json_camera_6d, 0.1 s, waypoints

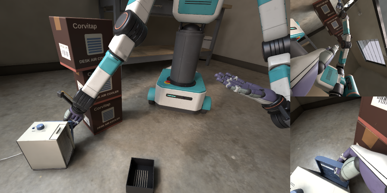R -389 135 653, -62 78 0, -18 -14 97, 1, tips 15 40 120, 21 55 121, 3 58 122, -12 53 119, -27 56 107. L 338 -88 440, -30 -85 -43, 79 2 -61, 27, tips 56 -104 74, 27 -141 92, 5 -150 97, -17 -142 92, -40 -121 80. Camera 575, 5 -87 -49
{"right": {"position": [-0.389, 0.135, 0.653], "rotation": [-0.762, -0.607, -0.224, -0.177, -0.138, 0.975], "gripper": 0.001, "thumb": [0.015, 0.040, 0.120], "index": [0.021, 0.055, 0.121], "middle": [0.003, 0.058, 0.122], "ring": [-0.012, 0.053, 0.119], "little": [-0.027, 0.056, 0.107]}, "left": {"position": [0.338, -0.088, 0.440], "rotation": [-0.527, 0.521, -0.672, 0.795, 0.021, -0.607], "gripper": 0.027, "thumb": [0.056, -0.104, 0.074], "index": [0.027, -0.141, 0.092], "middle": [0.005, -0.150, 0.097], "ring": [-0.017, -0.142, 0.092], "little": [-0.040, -0.121, 0.080]}}

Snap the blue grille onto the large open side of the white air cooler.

{"right": {"position": [-0.389, 0.135, 0.653], "rotation": [-0.763, -0.606, -0.225, -0.179, -0.137, 0.974], "gripper": 0.000, "thumb": [0.016, 0.055, 0.114], "index": [0.020, 0.049, 0.119], "middle": [0.004, 0.050, 0.118], "ring": [-0.012, 0.052, 0.118], "little": [-0.027, 0.056, 0.108]}, "left": {"position": [0.338, -0.089, 0.440], "rotation": [-0.527, 0.521, -0.672, 0.795, 0.021, -0.607], "gripper": 0.027, "thumb": [0.055, -0.104, 0.074], "index": [0.027, -0.141, 0.092], "middle": [0.005, -0.149, 0.098], "ring": [-0.017, -0.142, 0.092], "little": [-0.040, -0.120, 0.080]}}
